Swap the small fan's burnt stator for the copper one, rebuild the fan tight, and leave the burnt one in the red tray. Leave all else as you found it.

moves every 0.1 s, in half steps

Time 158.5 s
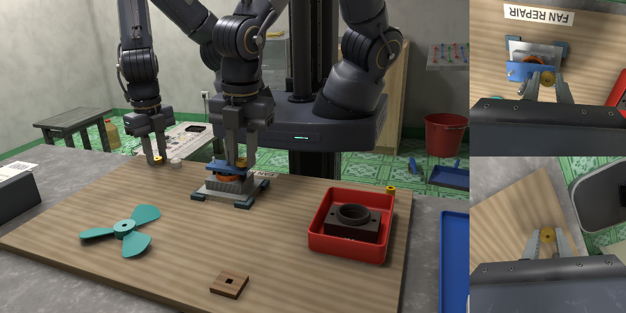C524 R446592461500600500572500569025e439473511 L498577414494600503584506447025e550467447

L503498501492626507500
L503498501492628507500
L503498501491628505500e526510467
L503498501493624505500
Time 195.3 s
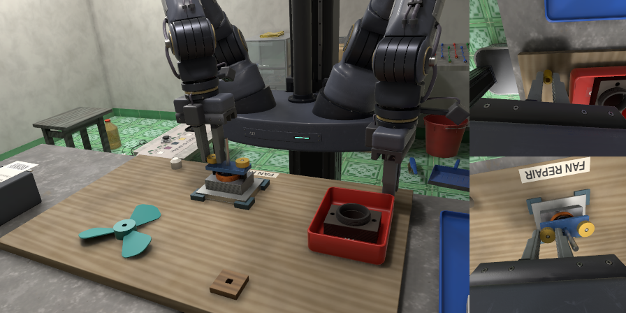C524 R484577421506600497580494440025e465471484 L563589397500600500444500417015e594469435

R501498502506624494500
R501498502506626494500
R499498503507626495500
R499498503509626495500
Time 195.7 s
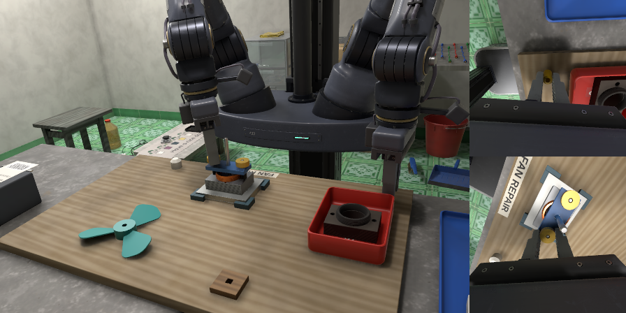C524 R484577421507600496504496400025e474468483 L563589397500600500444500417015e594469435

R499498503509624495500
R499498503509616495511
R499498503506576498500
hold
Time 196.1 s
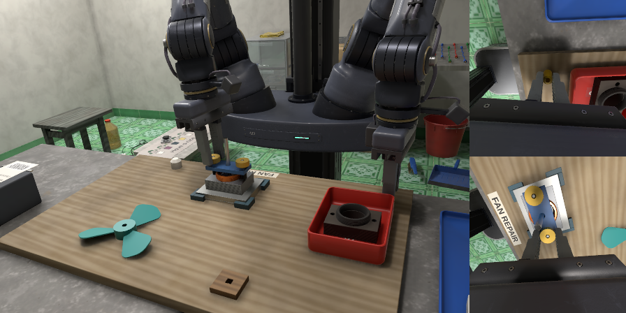C524 R484577421507600496434501425024e482467483 L563589397500600500444500417015e594469435

R499498503502506499500
hold
hold
hold
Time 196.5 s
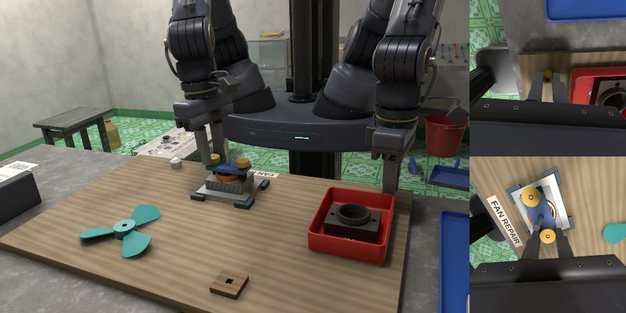C524 R484577421506600496432501427033e482467483 L563589397500600500444500417015e594469435

hold
hold
hold
R501492502496450501500
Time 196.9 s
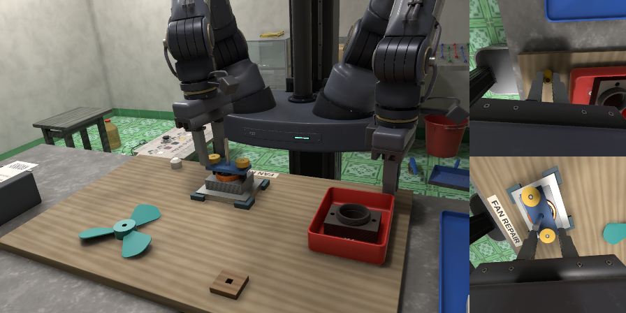C524 R484577421507600497434502425036e482467483 L563589397500600500444500417015e594469435

R501486502492400503500
R497482503491376505500e447502513
R494484506491374505500
R492488507491374505500
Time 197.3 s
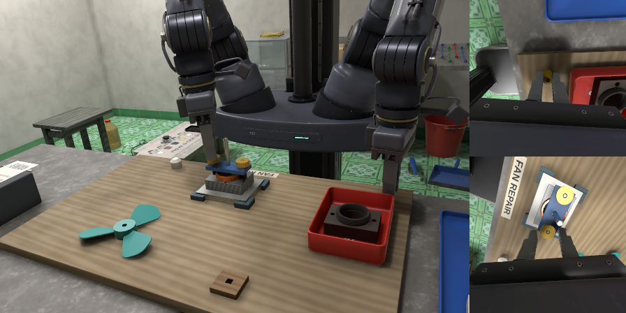C524 R483574422507600496514495401036e473467485 L563589397500600500444500417015e594469435

R492496507491376505500
R495498504491374505500
R497500503491376505500
R501500502491374505500
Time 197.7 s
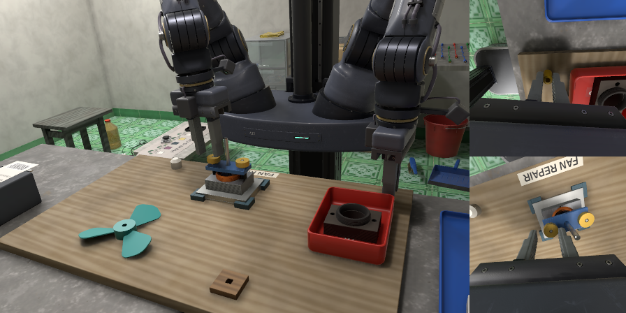C524 R482574422506600496585492449036e465469487 L563589397500600500444500417015e594469435

R501500504491372505500
R503498501493376505500
R503498501493376505500
R506500498491376503500
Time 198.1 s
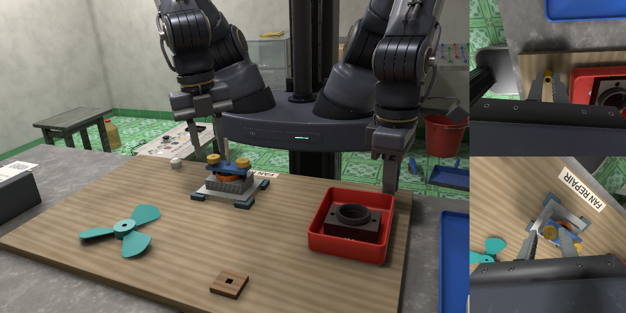C524 R483574422507600497594495533036e458472486 L563589397500600500444500417015e594469435

R508500499491374503500
R508504499491372505500
R504506501491374505500e463530492
R501512502491374505500
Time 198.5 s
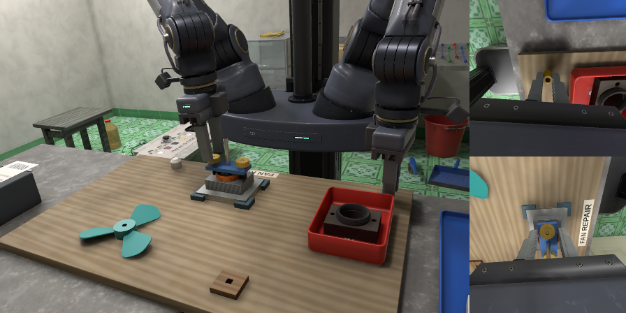C524 R484575421507600497534501594036e451477485 L563589397500600500444500417015e594469435

R499514503491374503500
R499512503491372505500
R499506503491382505477
R501502502494424502500
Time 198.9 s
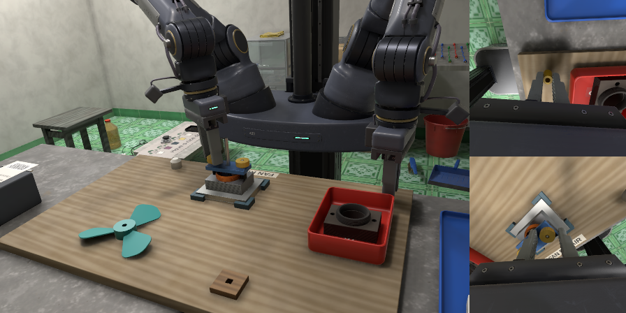C524 R484577421507600497452506588036e444483484 L563589397500600500444500417015e594469435

R501500502496468501500
R501498502498494501500
hold
hold
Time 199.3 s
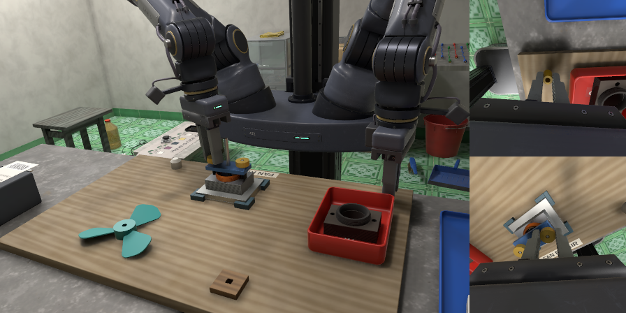C524 R484577421507600496447507584025e444484484 L563589397500600500444500417015e594469435

R499498503500508500500
R499498503503550497500
R499500503507594495500
R499500503509620495500
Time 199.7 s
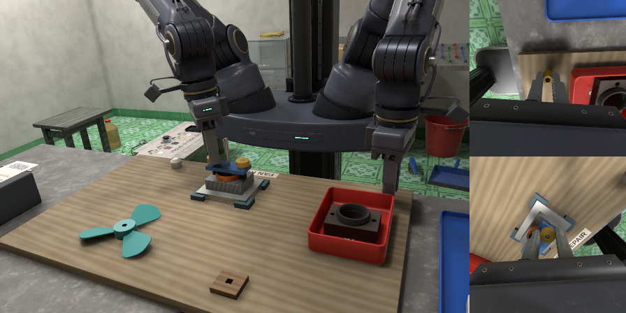C524 R484577421507600496487505599025e446482484 L563589397500600500444500417015e594469435

R499498503509626495500
R501498502509628495500e529480498
R501498502509626497500
R501498502511626494500
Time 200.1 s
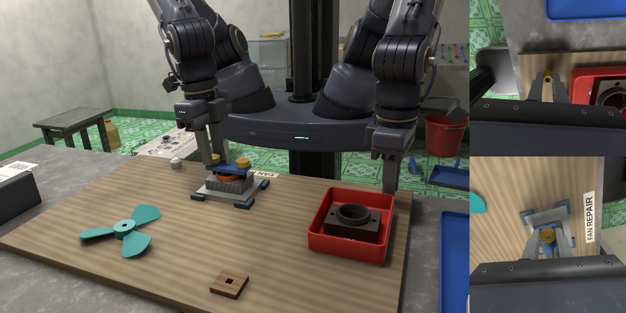C524 R484577421506600495569499573025e452477484 L563589397500600500444500417015e594469435

R501498502511628494500
R501498502510626492500
R501498502510626492500
R501498502510626492500
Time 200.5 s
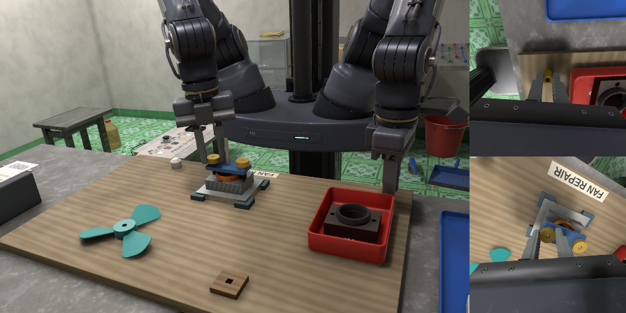C524 R484577421505600496600494493025e460472484 L563589397500600500444500417015e594469435

R501498502508626493500
R501498502507628491500
R501498502505624492500
R499498503506626494500
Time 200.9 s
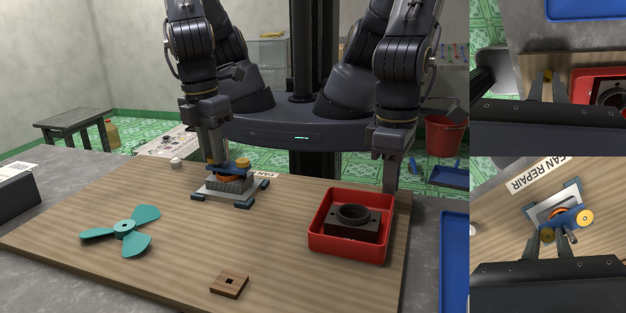C524 R484577421506600497556494418025e468470484 L563589397500600500444500417015e594469435

R499498503506626494500e532492499
R499498503508626493500
R499498503509624495500
R501498502509628495500
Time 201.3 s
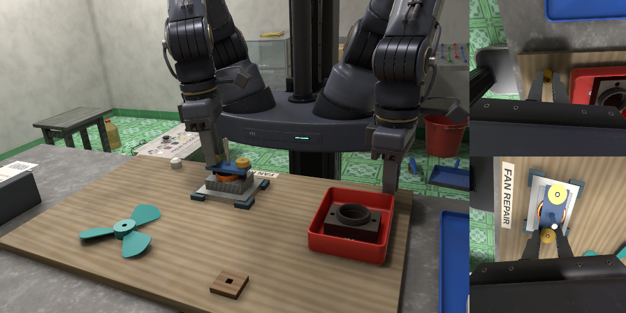C524 R484577421507600497473499404025e476468483 L563589397500600500444500417015e594469435

R501498502507620495511
R501498502505580496500
R499498503502536499500
hold
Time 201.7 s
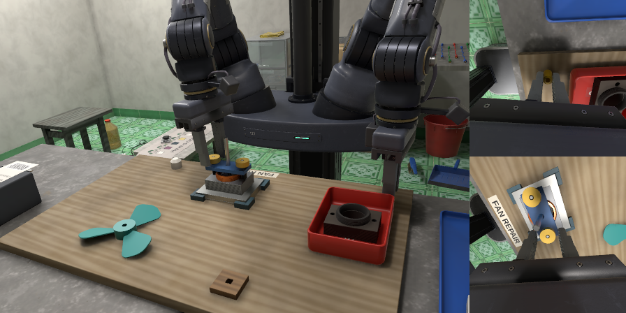C524 R484577421507600496432502426036e482467483 L563589397500600500444500417015e594469435

hold
R499498503500500500500
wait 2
R501484502 L501488502
R498468501500498500500 L499474503
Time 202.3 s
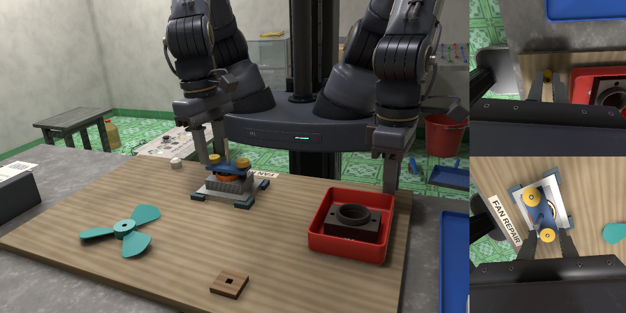C524 R484575421507600496432502426036e482467483 L563588397500600500444500417015e594469435

R483456489499488503500 L493442505500498500500
R465456474499474503506 L479418508500496500500
R440476452499454504500 L446416515500490500500
R418502432500438506509 L411432526500484500500
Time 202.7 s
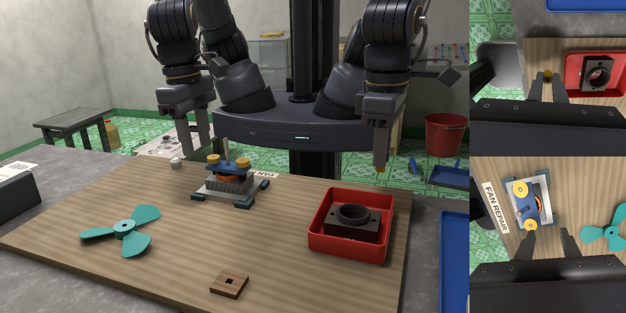C524 R475569414505600497451500413045e479467483 L556573399500600500448500415015e596464443

R410526422500430506500 L390450531500480500500
R407534421498428507503 L381454535500476500500
R411536426498430505500 L384458538500478500500
R414536427499432504500 L384458538500478500500
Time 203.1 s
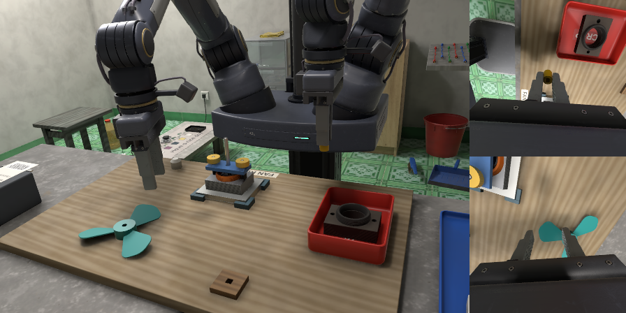C524 R457576397502600499499499400048e469481470 L532564406500600499462500408015e588463443

R423532434499440504500 L383460536500478500500
R438528448499450504500 L383460534501476502500
R461524469499468504500 L385458535501478502500
R482522485499484503500 L385458535501478502500
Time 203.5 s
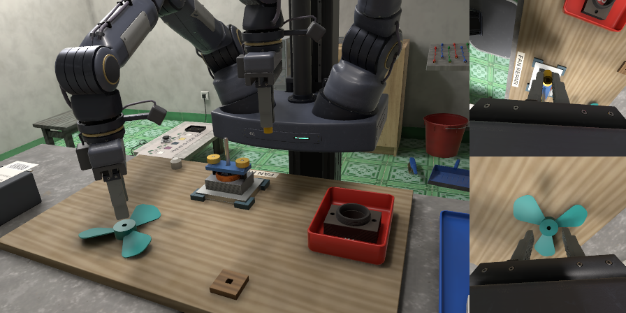C524 R445582388500600500529500404048e462497461 L508556413500600500477500403015e575464442

R496514495 L395462534500480500500
L412470528500482500500
L442482517500488500500
L465496510
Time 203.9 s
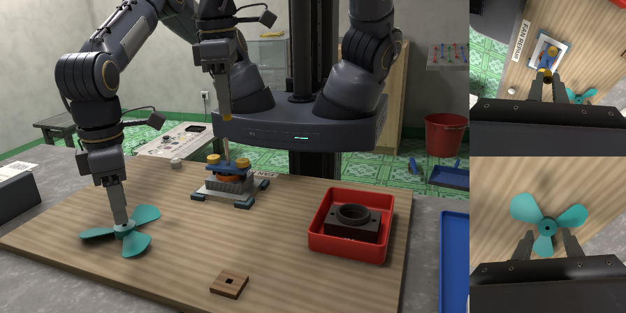C524 R445583387500600500530500405048e462498460 L492551417501600500488500401015e562466442

R501498502 L487502505501498502500
L497500503
hold
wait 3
R503498501 L503500501
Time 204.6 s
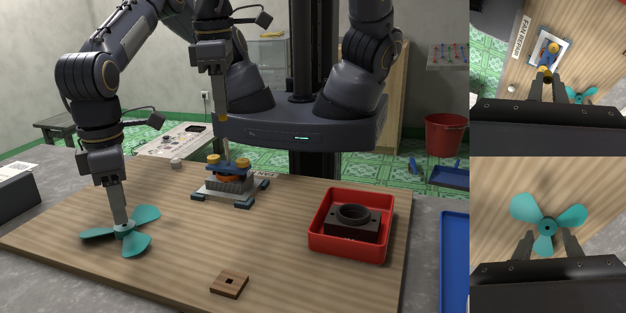C524 R445583387500600500530500405048e462498460 L491551417500600500488500401015e561466442

hold
hold
L503498501
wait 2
L501516504
L501534504
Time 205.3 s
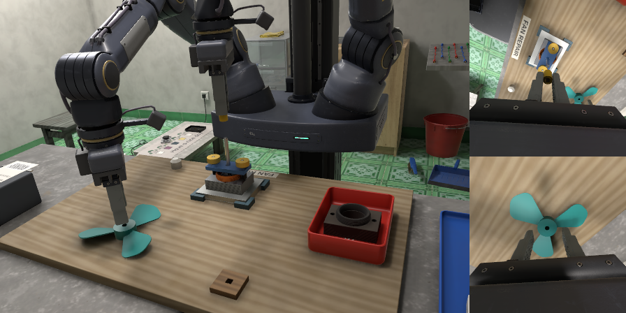C524 R445583387500600500530500405048e462498460 L491552417500600500488500401015e561466441

L503542501
L503536501
L501522502
L501510502
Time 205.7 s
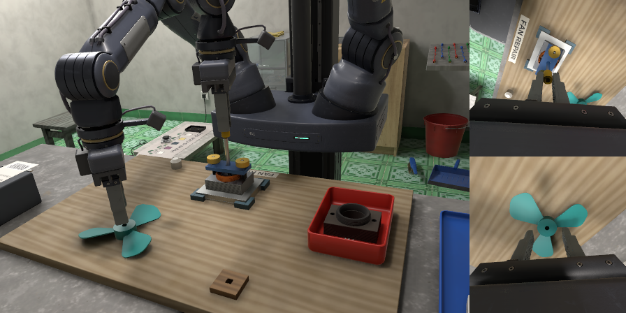C524 R445583387500600500530500405048e462498460 L491560418500600500488500401015e559468440

L501506502
L503508501
L503522501
R503500501 L501536502
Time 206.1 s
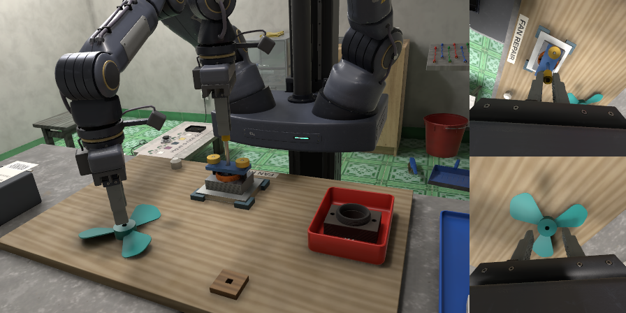C524 R445583387500600500530500405048e462498460 L491562417500600500488500401015e558469439

R501514502 L501550502
R501528504 L501550502
R499528504 L503542501
R501520502 L501530502
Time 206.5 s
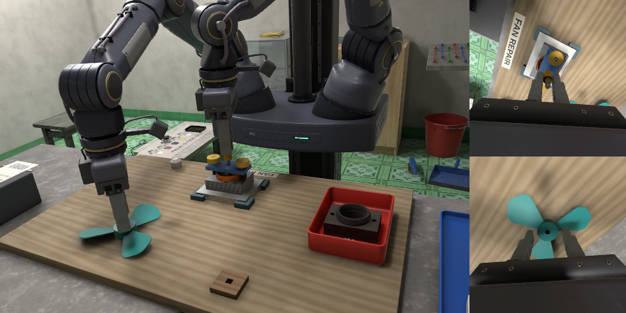C524 R445588387500600500530500405048e462500459 L491572417500600500488500401015e555471437

R501510502 L501516502
R501508504 L501508502
hold
hold
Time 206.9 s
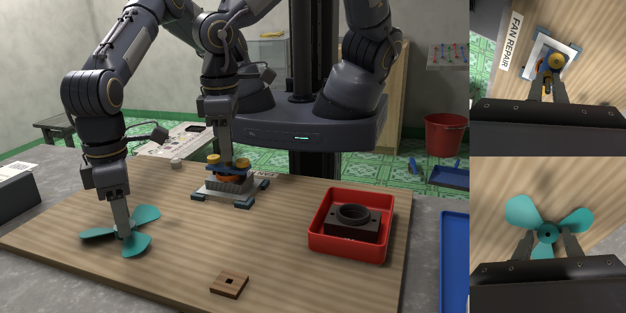C524 R445590387500600500530500405048e462501459 L491574417500600500488500401015e554472436

hold
R503498501500500500477 L501500502498500501511
hold
hold
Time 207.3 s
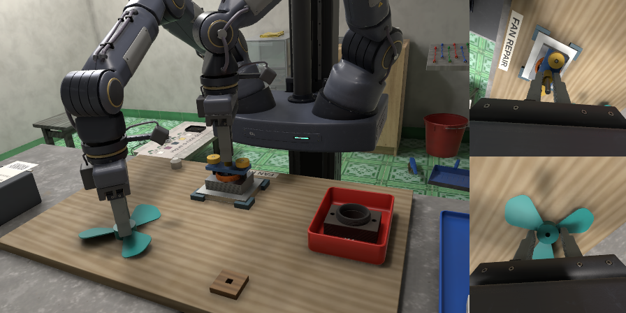C524 R445590387500600500530500405037e462501459 L491574417499600500488500401024e554472436

hold
hold
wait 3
L503480501
L503460501
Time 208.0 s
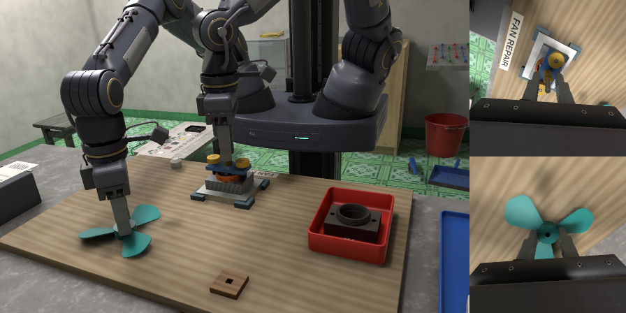C524 R445590387500600500530500405036e462501459 L491572417500600500489500401026e554472437

R501488502 L501440502500500500500
R503476503500496500500 L504434501500498500508
R519448512500480500500 L521436494500494500500
R541424525500462500500 L545446488500490500525
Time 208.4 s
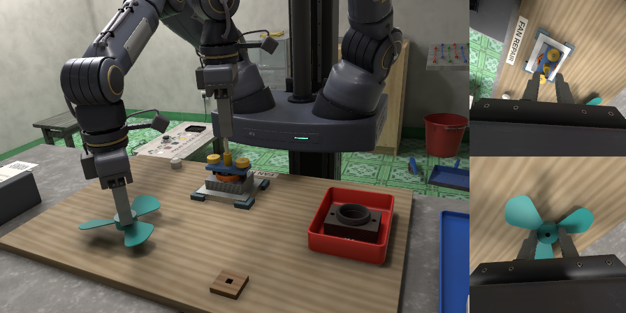C524 R447583389500600500538500408036e462498460 L493560416500600500491500400026e560468440

R567404539500438500500 L578460476500484500500
R587406551500420500500 L604474469500480500540
R597408556501410502500e512422562 L616482462500476500500
R598412558501406502500 L616484462502476499528
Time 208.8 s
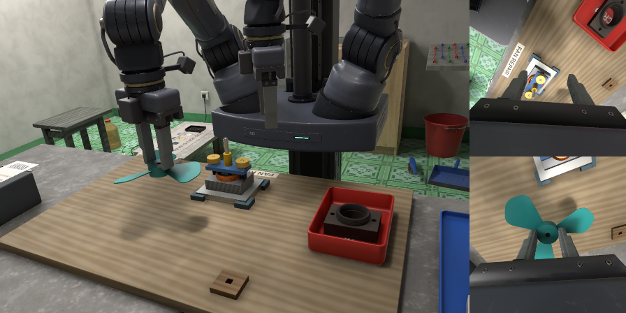C524 R465564399499600499582500443036e465480472 L514555410499600500506500400075e575463444

R601422561502402499500 L614484463501476497500
R606436564502398499500 L612484463499478498514
R601452561502404499500 L599486468499480498500
R588468555500414500500 L584488474500482500504
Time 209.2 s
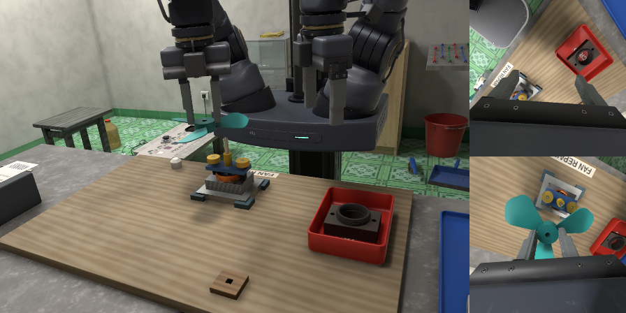C524 R485552411500600500600500508036e467470483 L536552402500600500521500402100e588460449

R561486539500440500500 L560490483500488500500
R533498522500468500500 L537494491500492500500
R514502510502486499500 L516496496
hold
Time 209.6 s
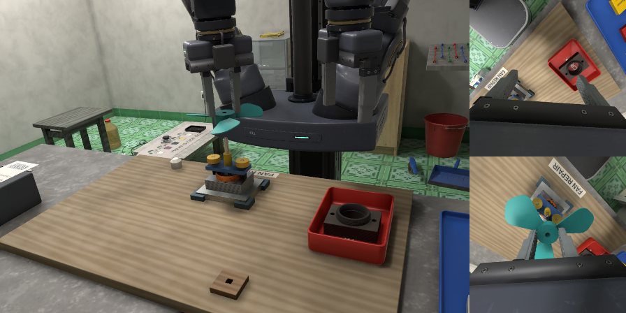C524 R492551415500600500595500531036e468468486 L543551400499600500526500403100e593459451

L499498503
hold
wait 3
R499498503 L497498503
hold
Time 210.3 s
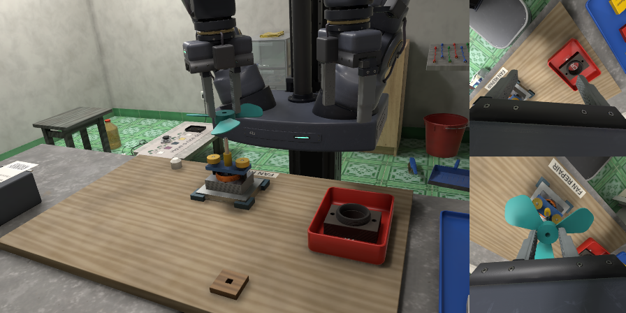C524 R492551415500600500595500530036e468468486 L542551400500600500526500403100e592459451

hold
hold
R498516511
R496532518
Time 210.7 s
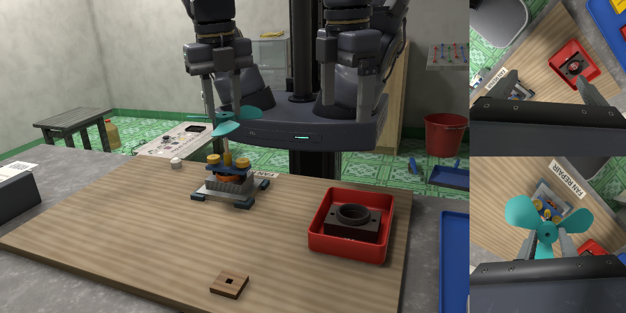C524 R491554416500600500595500530036e468468486 L542551400500600500526500403100e592459451

R496540518
R496536512
R498524507
R499512503
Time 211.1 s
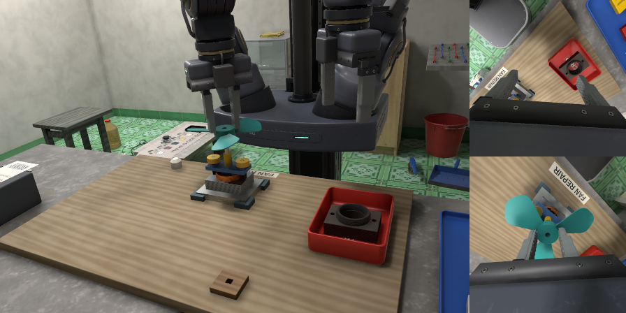C524 R491560418500600500595500530036e467469485 L542551400500600500526500403100e592459451

R501506502
R499508503
R499520504
R499536504
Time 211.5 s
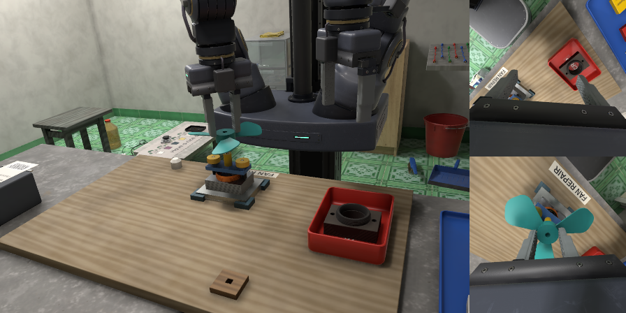C524 R491562418500600500595500530036e467469485 L542551400500600500526500403100e592459451

R499542503
R499542503
R499538503
R499536504
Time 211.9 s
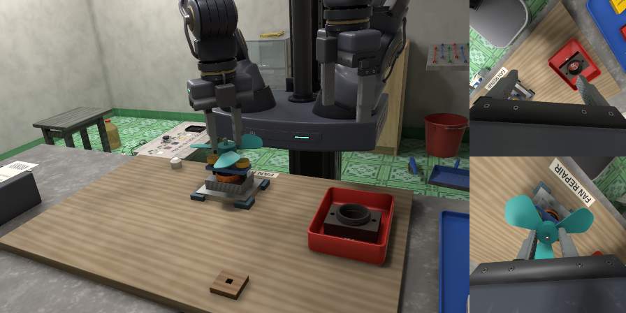C524 R491568417500600500595500530036e467471482 L542551400500600500526500403100e592459451

R499526504
R499524504
L500500500
hold
hold
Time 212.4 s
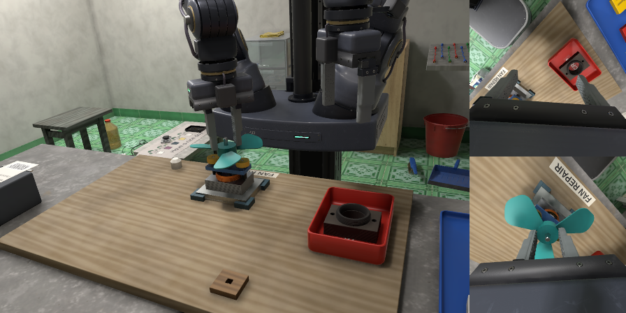C524 R491568417500600499595500530036e467471482 L542551400500600500526500403100e592459451

R499516504
R499506504
R499498504
R499490504
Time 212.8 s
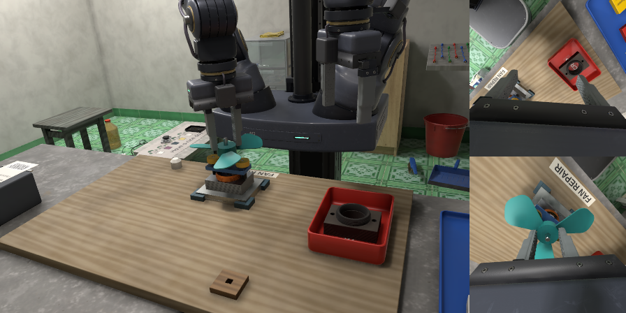C524 R491568417500600500595500530036e467471482 L542551400500600500526500403100e592460451

hold
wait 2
R501496502
hold
R501502502
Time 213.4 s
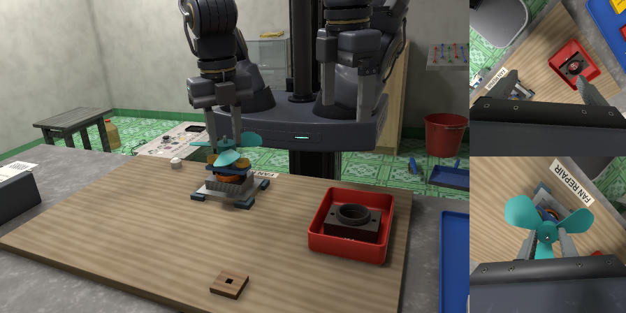C524 R491567418500600500595500530036e467471482 L542551400500600500526500403100e592459451

R501508502500500500514
R499508503
hold
hold
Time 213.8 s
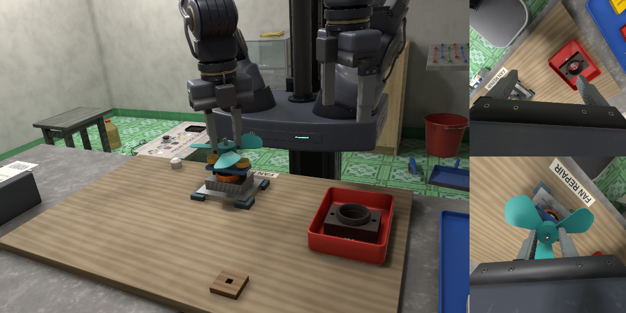C524 R491568418500600500595500530036e467471482 L542551400500600500526500403100e592459451

hold
hold
hold
hold
R501476502
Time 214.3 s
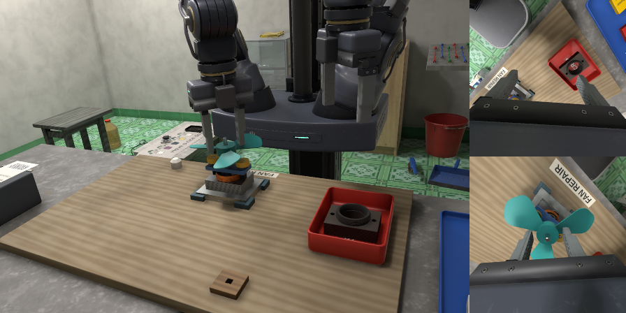C524 R491568418500600500595500530050e467471482 L542551400500600500526500403100e592459451

R498452505500500500497
R486444520498498501500
R468456539500494500493
R445482565500490500500
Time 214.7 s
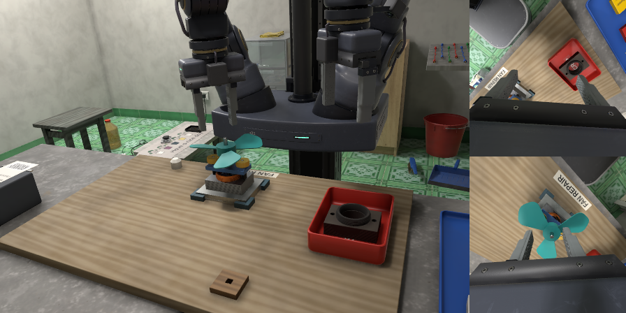C524 R487559422500600500594500533045e466467489 L542551400499600500526500403100e592459451

R426506582500488500489
R415524595500488500500
R417536594500488500500
R426554584500488500500
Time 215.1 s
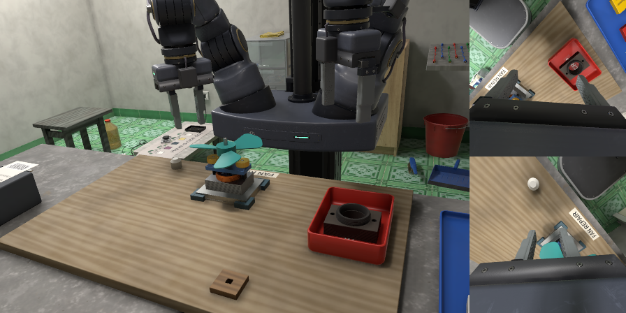C524 R470564441500600499591500541039e459463504 L542551400500600500526500403100e592459451

R432570576500490500497
R444572563500492500500
R455566551501494502500
R473550531501496502500
